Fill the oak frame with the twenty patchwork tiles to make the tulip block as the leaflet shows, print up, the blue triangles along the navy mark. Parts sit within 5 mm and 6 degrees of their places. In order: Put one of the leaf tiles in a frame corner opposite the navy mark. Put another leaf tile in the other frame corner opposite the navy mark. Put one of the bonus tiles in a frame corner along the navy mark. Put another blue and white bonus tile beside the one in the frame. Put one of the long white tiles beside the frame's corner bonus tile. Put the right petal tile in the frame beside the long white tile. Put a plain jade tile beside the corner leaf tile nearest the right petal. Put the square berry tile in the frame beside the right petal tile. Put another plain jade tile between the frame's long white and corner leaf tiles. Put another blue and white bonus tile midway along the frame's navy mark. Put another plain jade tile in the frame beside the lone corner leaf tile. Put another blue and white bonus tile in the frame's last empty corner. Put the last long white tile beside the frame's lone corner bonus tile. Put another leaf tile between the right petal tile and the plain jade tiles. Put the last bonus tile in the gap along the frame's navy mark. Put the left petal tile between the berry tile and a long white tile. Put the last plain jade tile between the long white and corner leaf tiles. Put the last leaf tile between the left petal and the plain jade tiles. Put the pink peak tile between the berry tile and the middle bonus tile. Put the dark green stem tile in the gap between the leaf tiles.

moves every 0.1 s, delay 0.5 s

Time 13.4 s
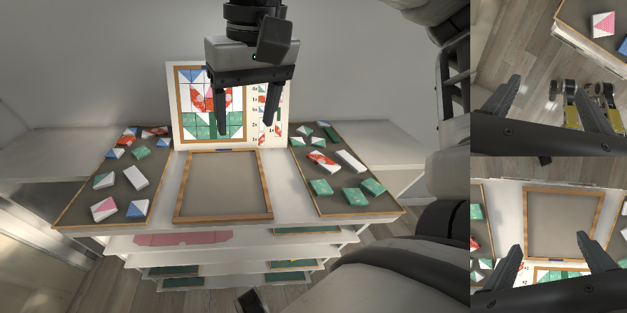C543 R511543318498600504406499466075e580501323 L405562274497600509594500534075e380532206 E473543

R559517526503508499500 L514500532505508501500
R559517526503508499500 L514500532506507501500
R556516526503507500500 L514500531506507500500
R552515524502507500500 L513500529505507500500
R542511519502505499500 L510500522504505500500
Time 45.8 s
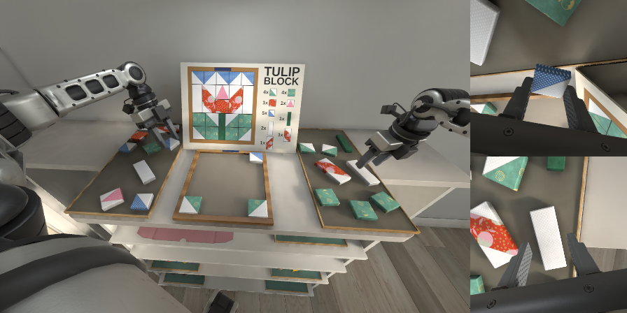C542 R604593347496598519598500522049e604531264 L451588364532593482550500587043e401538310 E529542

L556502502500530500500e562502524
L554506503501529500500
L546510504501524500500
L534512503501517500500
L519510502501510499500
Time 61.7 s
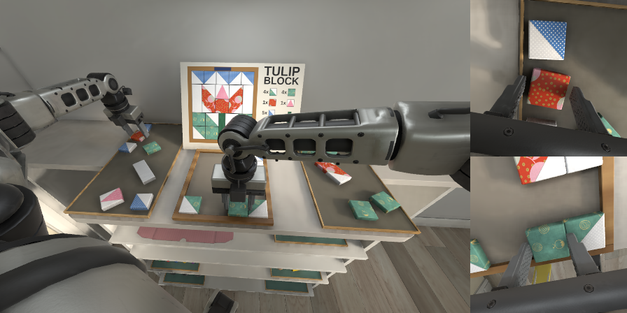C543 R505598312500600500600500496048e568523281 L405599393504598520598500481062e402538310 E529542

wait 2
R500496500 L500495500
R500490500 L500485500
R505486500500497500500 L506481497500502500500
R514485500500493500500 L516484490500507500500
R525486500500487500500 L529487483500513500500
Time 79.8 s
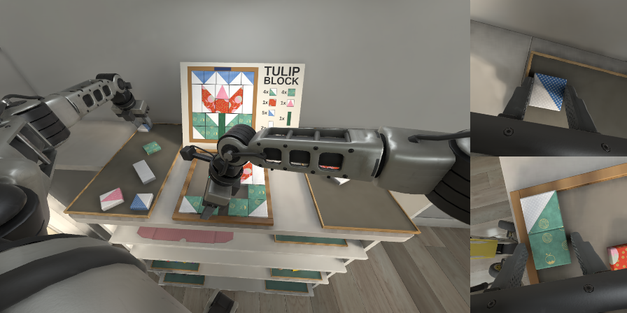C543 R485598313463593502504499600060e569533281 L405599409501593537600500498043e410543317 E529542

R554488491499511496500 L522491474
R561491490499512495500 L526492471
R564494489498513495500 L528495470
R566498489498513495500 L530498471499501500500
R567500489498513495500 L531499472
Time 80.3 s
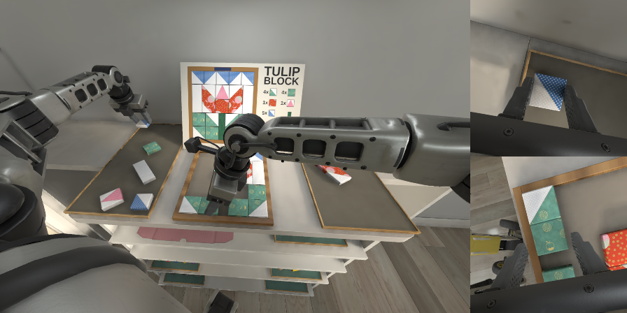C543 R490592313465594503508500600060e574527280 L407592407501593537600500498043e406540314 E529542

R566501489497513495500 L532500473
R566501489497513494500e533493464 L532500475
R566501489497513494500e529493463 L533500476
R566500489497513495500e527496461 L534500477500501500500
R565499488497513496500e523497461 L536501479
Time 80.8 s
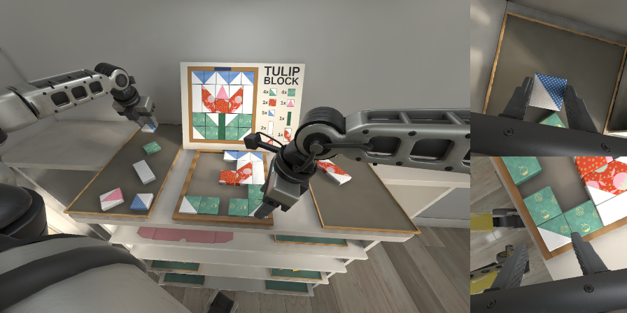C543 R523588308474596509531500595060e598519267 L421588392500593537600500498043e396535304 E529542

R565497488497514495500 L537501480
R565496489496514495500 L537500482
R566495489496513496500 L537500483
R566495488496513496500 L538502485
R565494488496513496500 L538504486500501500500
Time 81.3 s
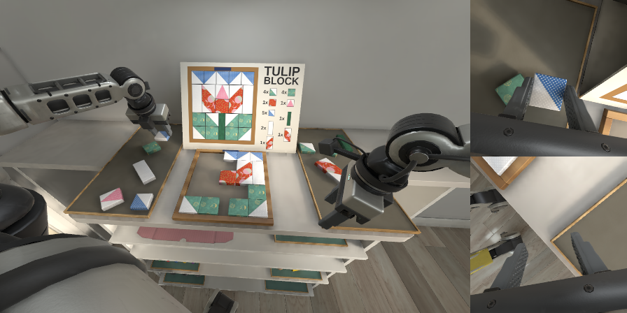C543 R558588303485598510553500585060e616516247 L439588379501593537600501497043e395534301 E529542

R562494489496513496500e505499480 L537506488e517509519
R558495489496512496500e503499484 L535508490
R545496492497509497500e502501491 L528509493
R531498495498506498500e501501496 L519510495
R515499497499503499500e500499499 L509506498
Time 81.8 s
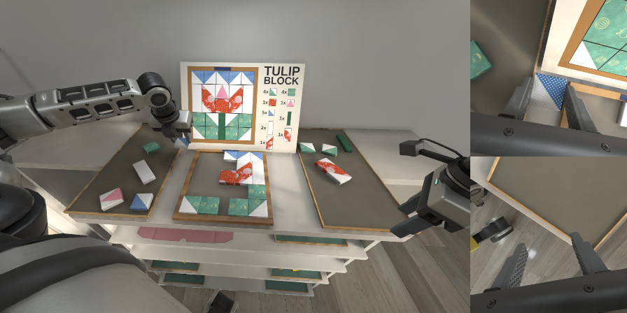C543 R594586297494600506573500569060e625517228 L459589369501593537600500497043e400538308 E529542

hold
hold
R500500501
hold
L500500500
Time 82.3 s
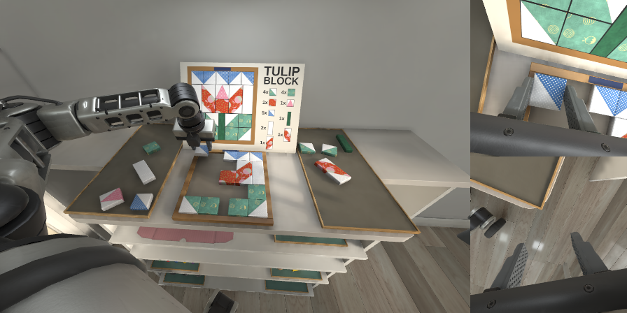C543 R621584292499600501584500554060e627517220 L476593365501593537600501496043e408543316 E529542

L500501500
L501503499
L501507499
L500511500
L499511501
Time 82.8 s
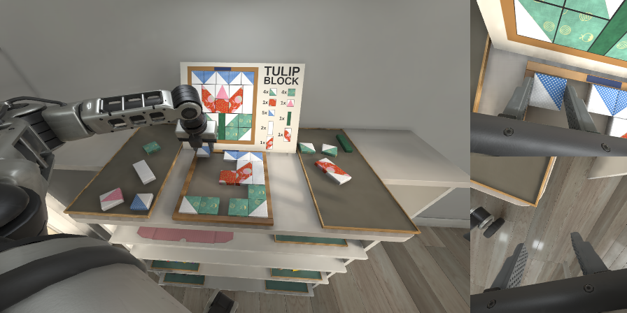C543 R622583292500600500585500553060e627517220 L476593365501593537600500496043e409543316 E529542

L498508502
hold
hold
L500500500
hold
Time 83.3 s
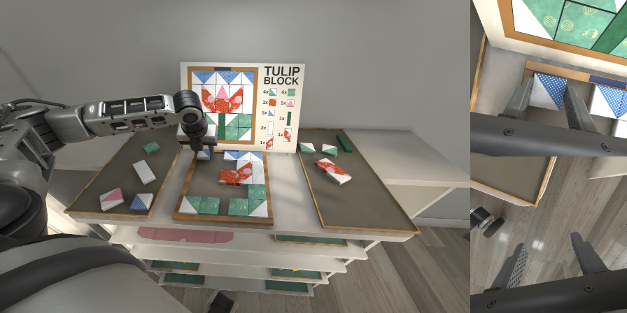C543 R622583292500600500585500553060e627517220 L476597365501593537600500496043e409544316 E529542

L500500500500500499517
hold
L500500500500500500500
hold
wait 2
L500499500
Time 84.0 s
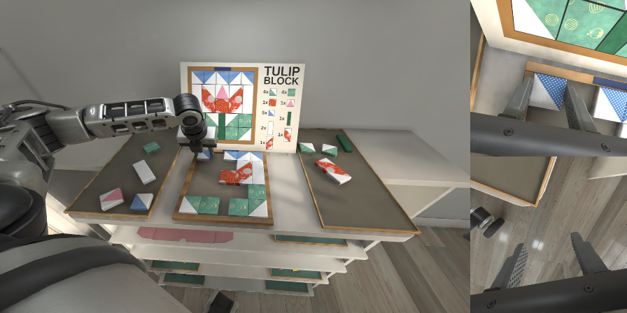C543 R622583292500600500585500553060e627517220 L476598365502593537600500496050e409545316 E529542

L500493500
L502486500499500500500
L511478499496499500500
L523474498493497500500
L537482497488494501500
L548493496484493501500
L553495495483492500500
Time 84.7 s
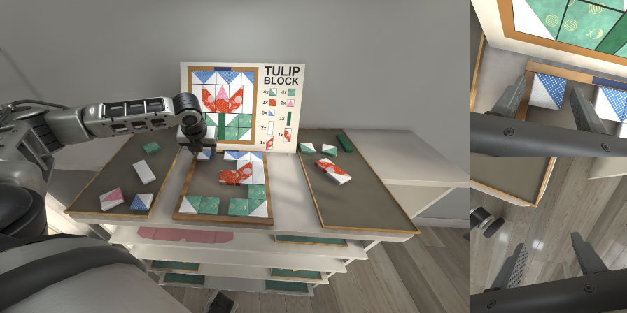C543 R622583292500600500585500553060e627517220 L476597365502593537600500496060e409544316 E529542

L551490494484492499500
L540488495487494499500
L528491497491496499500
L514495499
hold
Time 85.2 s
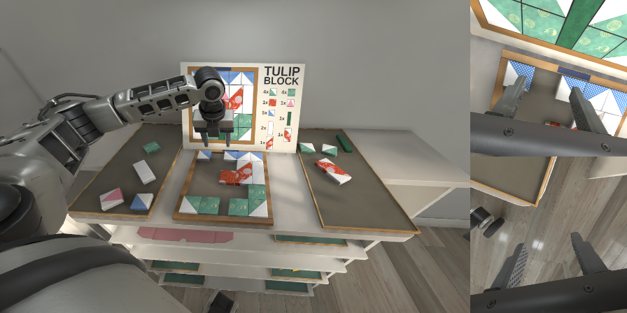C543 R622583292500600500585500553060e627517220 L491588364499598521600500503060e425546326 E529542

hold
hold
hold
hold
B500500503
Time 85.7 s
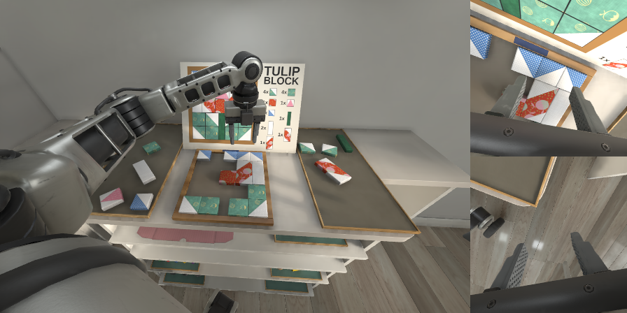C543 R622583292500600500585500553060e627517220 L510583362500600500599500513060e446546333 E529542

B500500513
B500500526
R499500501 B500500539
L499500501 B500500551
R499500501 B500500561
L499500500 B500500568
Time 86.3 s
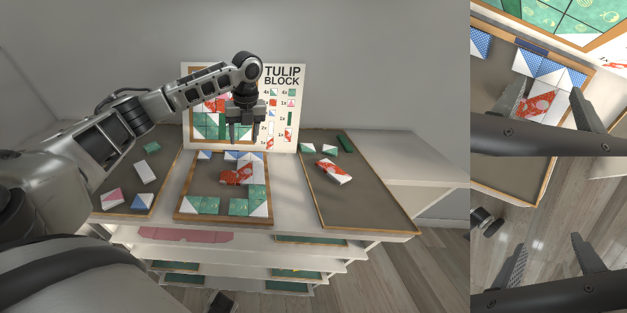C543 R622583292500600500585500553060e627517220 L510583362500600500599500513060e446546333 E529542

B500500572
B500500574
B500500574
B500500571
B500500565
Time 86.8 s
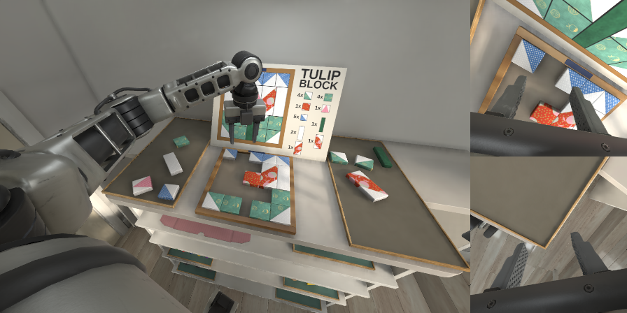C543 R622583292500600500585500553060e627517217 L509583362500600500599500513060e449546334 E529542

L500500500 B500500556
B500500545
B500500533
L501500500 B500500520
R501500499500500500500
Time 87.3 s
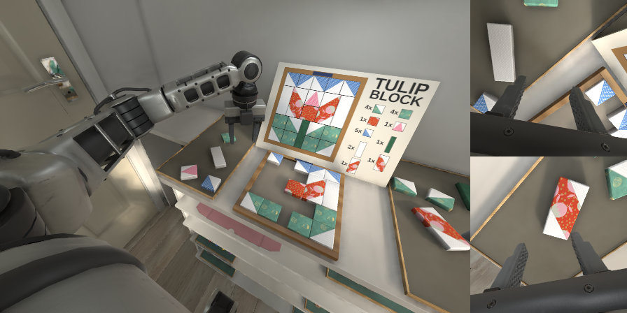C543 R622583292500600500585500553060e627517218 L509583362500600500599500513060e449546334 E529542

R501500498 L502500499
hold
hold
hold
E495500
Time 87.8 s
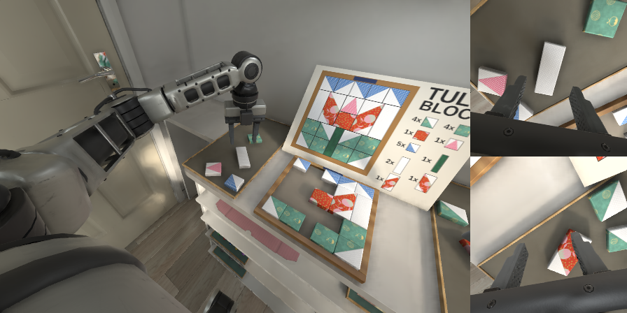C543 R622583292500600500585500553060e627517220 L509583362500600500599500513060e446546333 E529542

E476501
E445501
E412501
E389501
E384501
E398501
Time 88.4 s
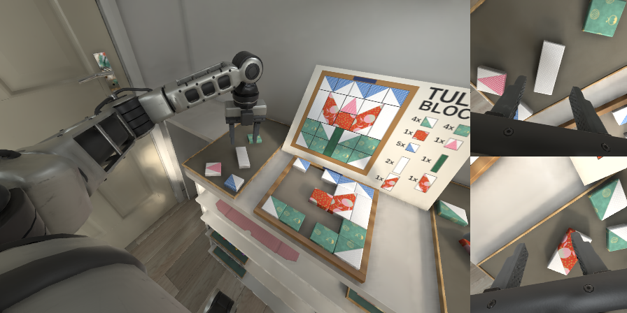C543 R622583292500600500585500553060e627517221 L509583362500600500599500513060e446546333 E529542

E429500
hold
hold
hold
hold
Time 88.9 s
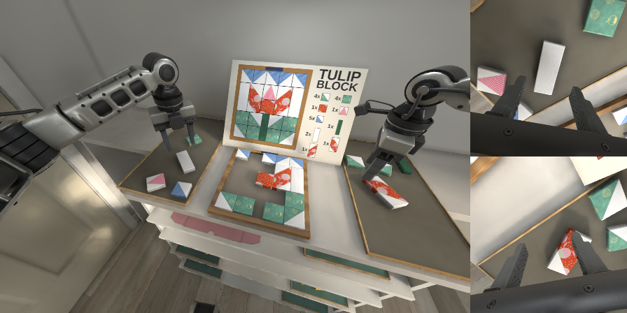C543 R585583336500600500554500584060e620517274 L453583352500600500584500554060e409546298 E504542

hold
hold
R501501501 L500501500500500500489
R508503509 L500503500
R516506519 L500506500
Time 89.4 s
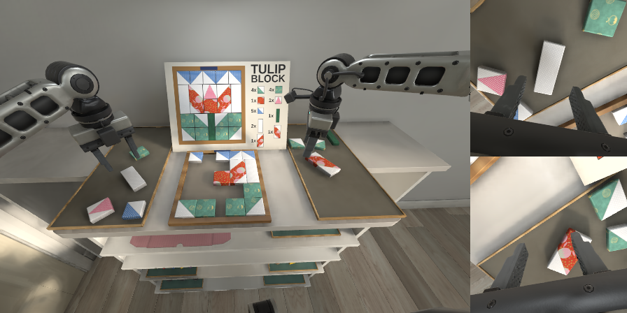C543 R557583353500600500532500595060e606517301 L426583335500600500568500573060e395546272 E489542

R526510530 L500511500
R533513538 L499514500
R536509541 L499512500
R535505541 L499509500
R528509533 L499510500
R520515522 L499512500
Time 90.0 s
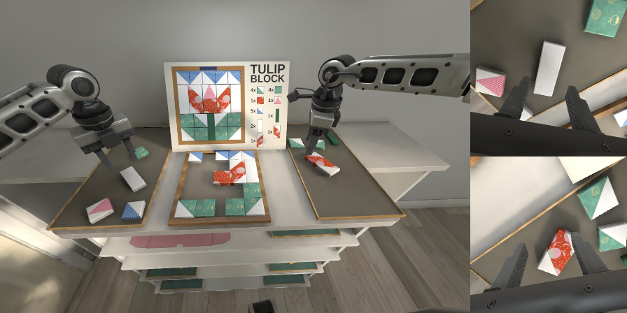C543 R562585358500600500531500595060e606518302 L426585335500600500568500573049e395547272 E489542

R510511512
R503504504 L500502499
hold
hold
L501506501
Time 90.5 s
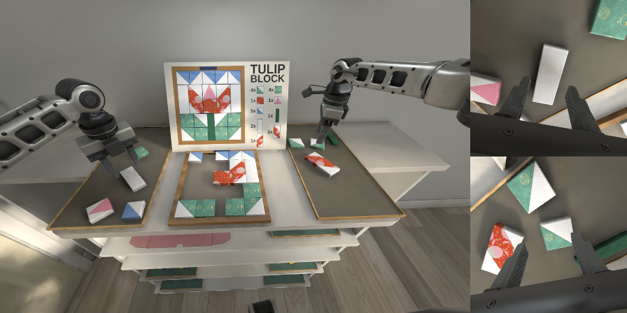C543 R578591378499600499531501595060e598524309 L425591335500600500568500573049e395549271 E489542

L501511501
L501513500
L500512500
L500509500
L500505500500499499500
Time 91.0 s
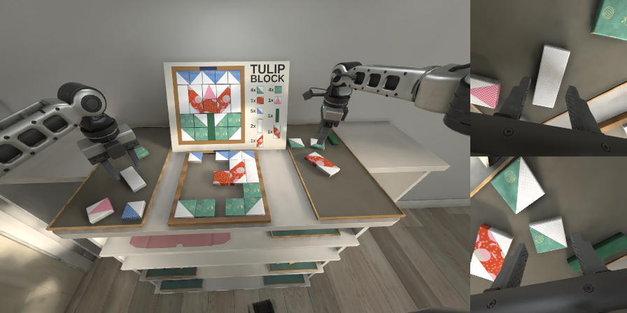C543 R580593380500600500531500595060e595526310 L425593335500600500568500573049e395550271 E489542

L500502500
L500501500500500500500
L500500500
hold
L500500500500500500474
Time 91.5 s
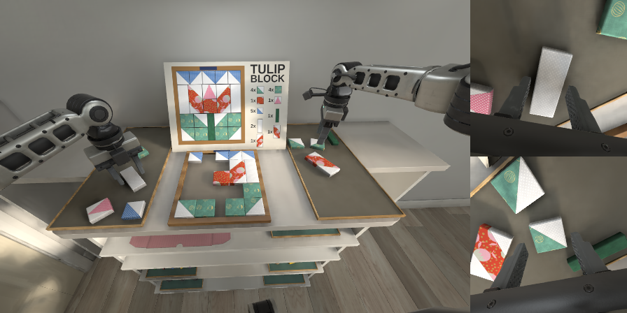C543 R580593380500600500531500595060e595526310 L425599335500600500568500573049e396553270 E489542

L500500500
hold
hold
hold
hold
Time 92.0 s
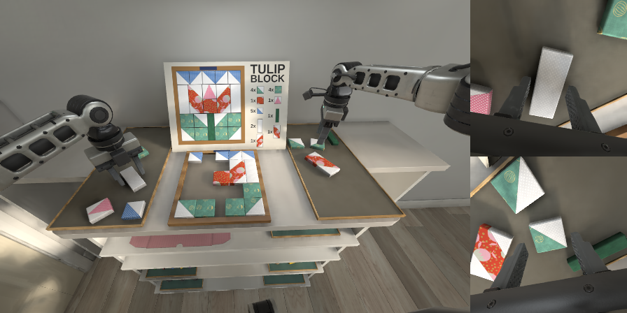C543 R580593380500600500531500595060e595526310 L425599335500600500568500573049e396553270 E489542

L500498500
L500490500
L501481500500501500500
L510478501500505500500
L522480503500511500500
L536487505500518500500
L546494505499523500500
L552498506500526500500e526496523
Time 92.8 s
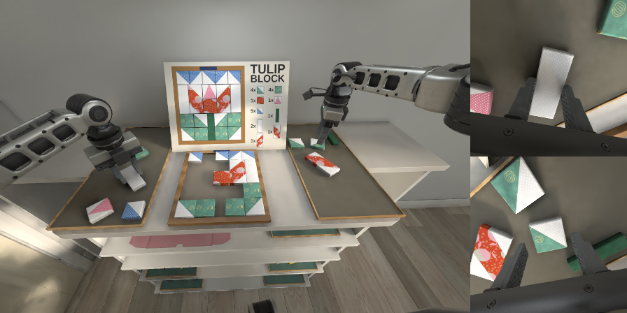C543 R580593380500600500531500595060e595526310 L425597335500600500568500573036e396552270 E489542

L554499506500527500500
L553501506500526500500
L549504506500524499500
L538510505500519499500
L526514503501513500500
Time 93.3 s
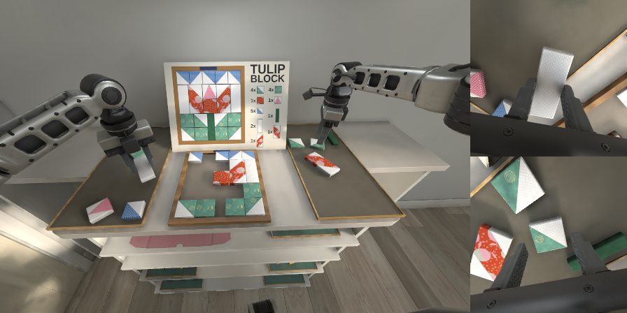C543 R580593380500600500531500595060e595526310 L440589337500600500584500554036e402550278 E489542

L513511501501507500500
L504504500
hold
hold
R500505500 L500502500
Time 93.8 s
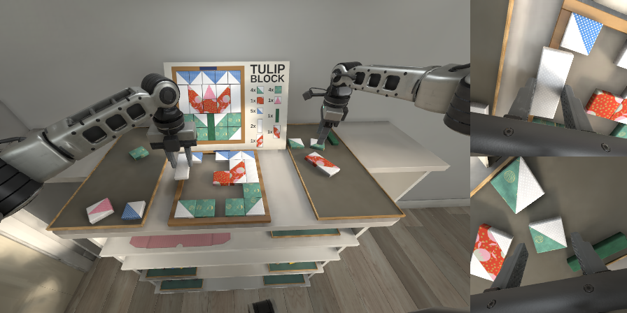C543 R580593380500600500531500595060e595526310 L466591341500600499599500512036e418549289 E489542

R500511500 L500504500
R500513500500499499500 L500508500
R500512500 L500510500
R500509500500500500500 L499510501
R500505500 L498508502
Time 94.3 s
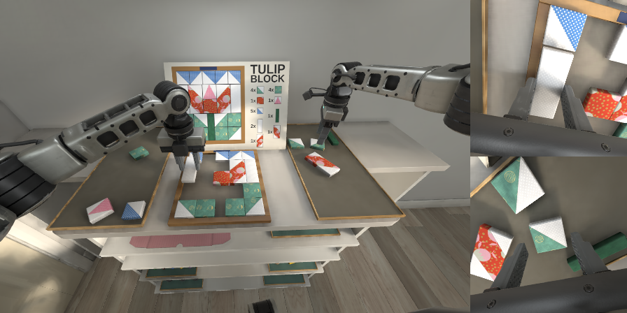C543 R580593380500600500531500595060e595526310 L469594341500600500600500506036e420550289 E489542

R500502500
hold
hold
R500501500500500500476 L499500500500500500520
hold
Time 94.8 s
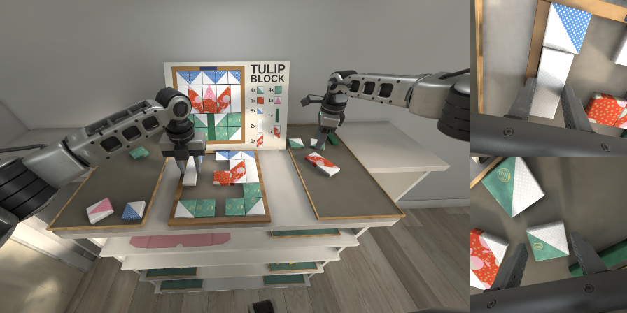C543 R580599380500600500531500595060e595529311 L469598341500600500600500506036e420552289 E489542

R500500500
hold
hold
hold
R500495500 L501496500
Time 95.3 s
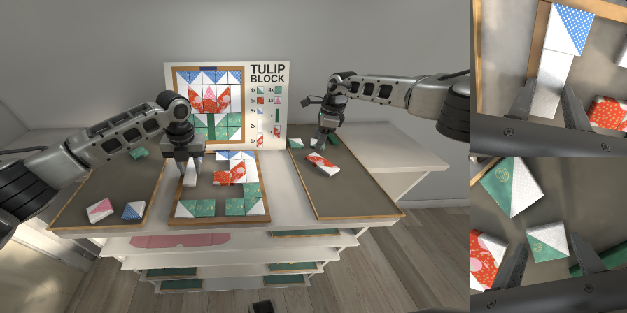C543 R580599380500600500531500595049e595529311 L469599341500600500600500506036e420553289 E489542

R500486500 L501490500
R494480496500499500500 L498484498
R484482490500498500500 L494482494500499500500
R472486481500496500500e509485493 L488482489
R460488472499495500500e509484492 L484484484500498500500e478490492
R452491466499494500500e506487494 L481488480e473486489
R448496463499493500500e502491497 L479494479499498500500e473490486
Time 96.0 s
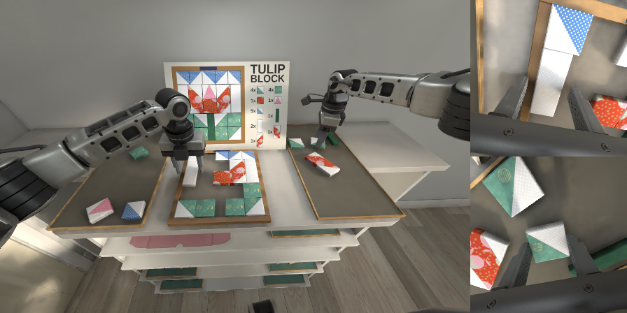C543 R580597380500600500531500595048e595528310 L469597341500600500600500506056e420552289 E489542

R446499462500492501500e497493501 L479499478
R445500463500492501500e491492504 L479500478500498500500
R445500462499493501500 L479500478500498500500
R445500462499493500500 L478500478
R445500462500492500500 L479501477499499500500
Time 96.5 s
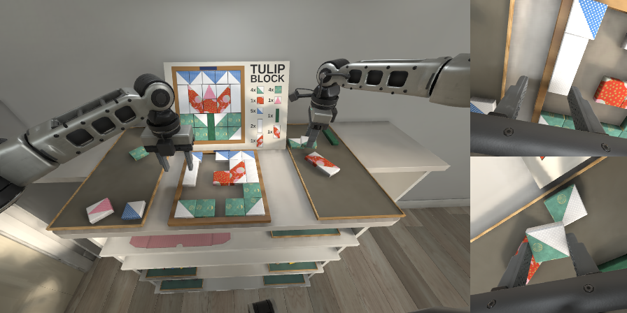C543 R563589368501600500524500597048e599520307 L462588335500600500600500508056e411547285 E489542

R445500462500492500500 L479500478499498500500
R447503463499493501500e466494513 L479502478500498500500
R449507465499493501500 L480506479500498500500
R457510470500494500500 L483509482
R468512478500496500500 L488511487499499500500
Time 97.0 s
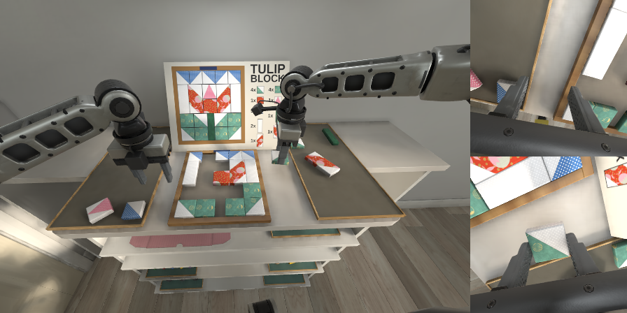C543 R534588347501600500510500600048e593516309 L451588322500600500599500511056e398547275 E489542

R481510487500498501500 L493509493
R492505495500499501500 L497504497
hold
hold
hold
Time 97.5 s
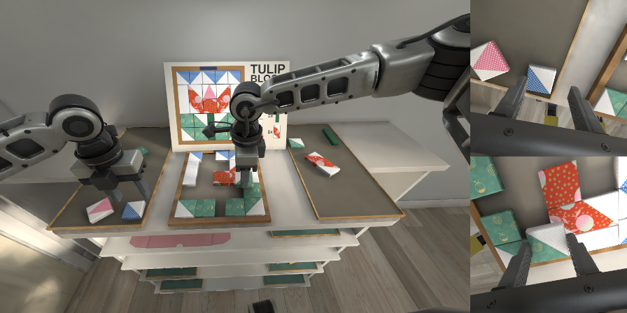C543 R507591328501600500496500600048e575515316 L440590311501600500599499514056e388548262 E489542

hold
R500501500 L500506500
R500503500 L500511501
R500506500 L500513501
R500509500 L500512500
R501509500 L500509499501499500500
